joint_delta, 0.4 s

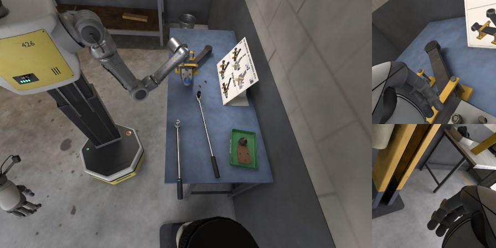R joints 43 69 -87 134 8 -63 90, 486 -226 193, 0 0 -100, 99 17 0, 43, tips 14 21 134, 25 81 135, 7 80 136, -11 81 131. L joints 8 13 98 106 -26 -82 23, -35 740 162, 0 2 -100, 59 -81 -2, 23, tips 15 -31 135, 26 -71 135, 7 -71 135, -11 -44 71. Torso joints 922. Base. Camera 826 249 1025, -42 28 -87, 45 89 7

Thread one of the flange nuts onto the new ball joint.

R500500500501500499500501t500499500m500500500r500500500 L583610555261208481913499t500500500m500500500r500500500 B500500500
